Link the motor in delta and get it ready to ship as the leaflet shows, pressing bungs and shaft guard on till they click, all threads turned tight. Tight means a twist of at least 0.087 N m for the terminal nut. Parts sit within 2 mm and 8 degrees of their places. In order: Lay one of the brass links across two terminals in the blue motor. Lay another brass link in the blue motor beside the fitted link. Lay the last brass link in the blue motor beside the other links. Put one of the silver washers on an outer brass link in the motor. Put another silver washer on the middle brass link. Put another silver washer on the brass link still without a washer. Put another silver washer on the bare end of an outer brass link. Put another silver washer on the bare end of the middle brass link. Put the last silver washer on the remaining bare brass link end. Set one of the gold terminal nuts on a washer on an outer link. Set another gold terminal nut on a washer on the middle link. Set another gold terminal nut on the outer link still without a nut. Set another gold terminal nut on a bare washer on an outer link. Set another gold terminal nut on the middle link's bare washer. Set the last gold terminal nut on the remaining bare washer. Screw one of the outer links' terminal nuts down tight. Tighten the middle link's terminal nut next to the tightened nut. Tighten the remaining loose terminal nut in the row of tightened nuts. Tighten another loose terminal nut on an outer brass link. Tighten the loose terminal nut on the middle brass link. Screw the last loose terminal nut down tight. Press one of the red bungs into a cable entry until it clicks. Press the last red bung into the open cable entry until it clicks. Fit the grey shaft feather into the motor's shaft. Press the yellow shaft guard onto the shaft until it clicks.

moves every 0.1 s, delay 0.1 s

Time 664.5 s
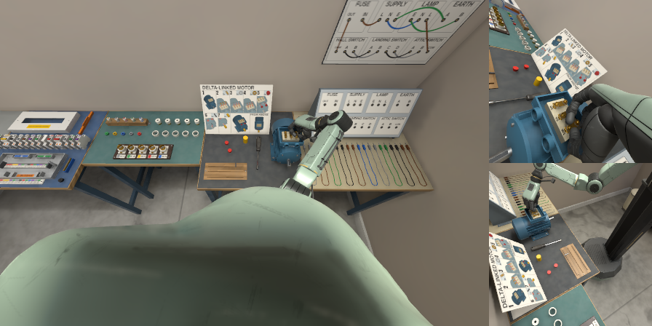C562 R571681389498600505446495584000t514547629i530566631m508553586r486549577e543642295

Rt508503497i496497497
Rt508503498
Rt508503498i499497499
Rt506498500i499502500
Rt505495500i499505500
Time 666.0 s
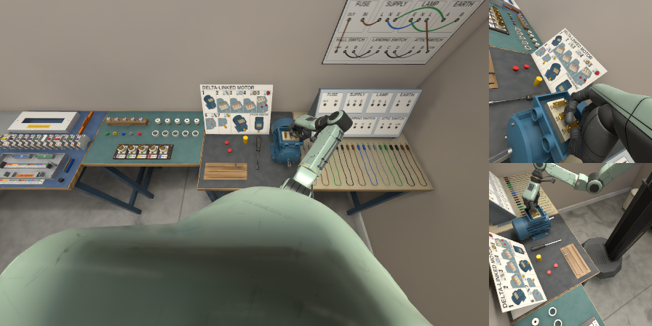C562 R570682389498600505446495584000t513548628i533564630m508553586r486549577e543642295

Rt506503499
Rt506502498i496498497
Rt508502498
Rt509502498i496497497
Rt508502498i496497498
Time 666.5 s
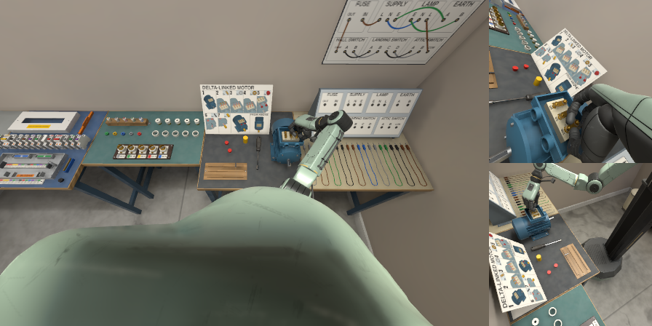C562 R571682389498600505446495584000t514547629i529566631m508553586r486549577e543642295

Rt508503498
Rt508503498
Rt507503498
Rt506500499i500500499
Rt505496500i499504500
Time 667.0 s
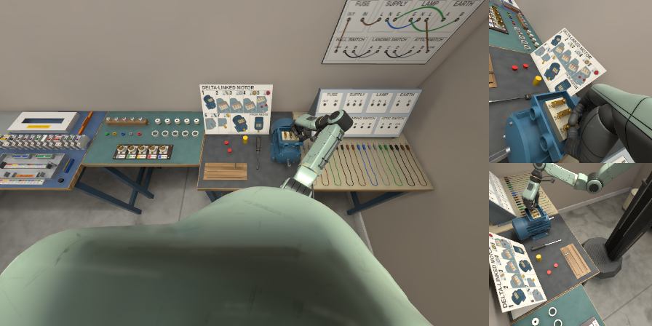C562 R571682389498600505446495584000t518545629i525566630m508553586r486549577e543642295

Rt502495500i499506500
hold
hold
Ri501500500
Rt499499500i501500500
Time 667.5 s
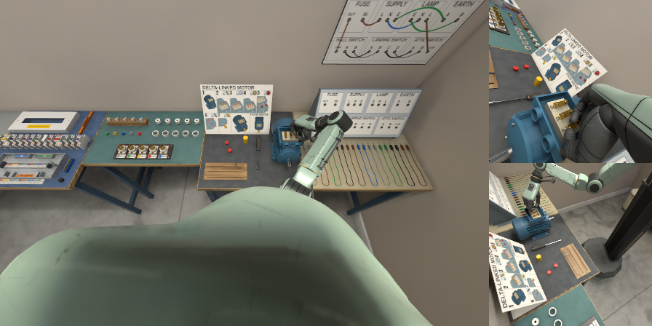C562 R570682389498600505446495584004t523540629i524572630m508553586r486549577e543642295

Rt500501500i499500500
Rt500501500i499501500m500500502r500499502
Rm500499503r500499503
Rm500500502
R500500500501502501500m500500502
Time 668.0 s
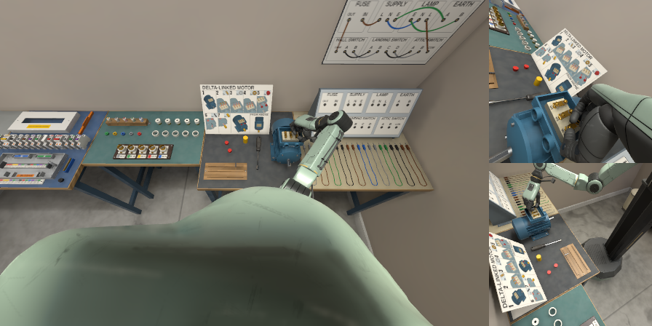C562 R570682389498600505446495584004t522540629i524573630m508553588r487549578e543642295

R500499499504505502500
R500499498506508504500i500499500
R500499498508510505500
R501500498507509504500
R500501499505507502500
